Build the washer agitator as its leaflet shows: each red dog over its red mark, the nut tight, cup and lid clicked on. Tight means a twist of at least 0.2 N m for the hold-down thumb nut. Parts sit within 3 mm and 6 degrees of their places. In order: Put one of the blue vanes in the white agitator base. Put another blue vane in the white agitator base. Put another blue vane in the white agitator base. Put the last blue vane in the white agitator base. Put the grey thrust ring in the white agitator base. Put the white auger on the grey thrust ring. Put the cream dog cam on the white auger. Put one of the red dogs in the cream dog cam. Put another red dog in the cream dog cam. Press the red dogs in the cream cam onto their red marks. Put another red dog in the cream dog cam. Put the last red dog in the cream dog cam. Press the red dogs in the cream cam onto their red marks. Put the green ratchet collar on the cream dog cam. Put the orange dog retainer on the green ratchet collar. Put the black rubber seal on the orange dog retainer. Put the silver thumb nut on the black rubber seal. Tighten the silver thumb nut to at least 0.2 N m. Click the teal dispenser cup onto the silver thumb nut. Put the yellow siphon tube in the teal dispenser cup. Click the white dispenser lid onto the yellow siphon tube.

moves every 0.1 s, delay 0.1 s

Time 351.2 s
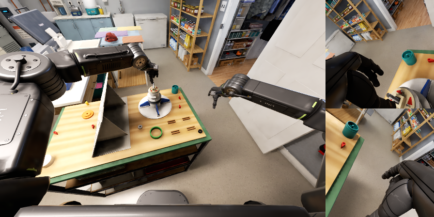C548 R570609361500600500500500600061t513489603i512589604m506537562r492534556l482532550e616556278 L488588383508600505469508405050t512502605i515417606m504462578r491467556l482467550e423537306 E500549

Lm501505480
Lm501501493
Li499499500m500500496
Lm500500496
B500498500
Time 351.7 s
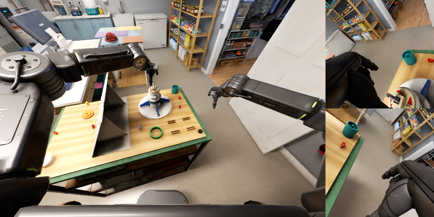C548 R570609361500600500500500600061t513489603i512589604m506537562r492534556l482532550e616556278 L488588383508600505469508405060t512510603i513412604m505463563r491467556l482467550e423537306 E500549

B501494500
B502487500
B502479500
B503472500
B504465500
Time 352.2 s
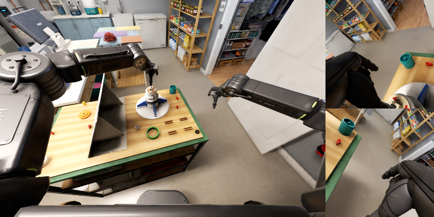C548 R570609361500600500500500600061t513489603i512589604m506537562r492534556l482532550e617556278 L488588383508599505469508405060t512510603i513412604m505464562r491467556l482467550e424537306 E500549

B505459499
B505454499
B506450500
B507445500
B507442500
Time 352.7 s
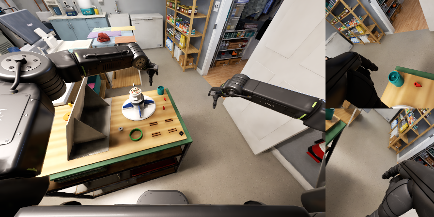C548 R570609361500600500500500600061t513489603i512589604m506537562r492534556l482532550e617556278 L488588383508600505469508405060t512510603i513412604m505464562r491467556l482467550e424537306 E500549

B507439500
B507437499
B507436499
B507436500
B508437500
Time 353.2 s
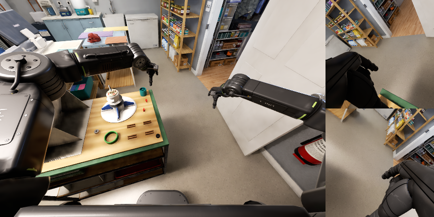C548 R570609361500600500500500600061t513489603i512589604m506537562r492534556l482532550e616556278 L488588383508600505469508405060t512510603i513412604m505464562r491467556l482467550e423537306 E500549

B508438500
B507440500
B506443500
B506447499
B506452499
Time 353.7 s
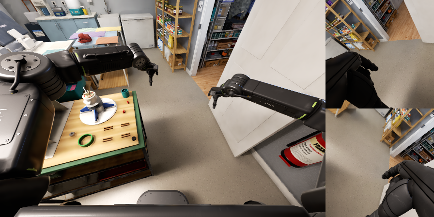C548 R569609361500600500500500600061t513489603i512589604m506537562r492534556l482532550e616556278 L488588383508600505469508405060t512510603i513412604m505464562r491467556l482467550e423537306 E500549

B505457500
B504463500
B504469500
B503476500
B502483500
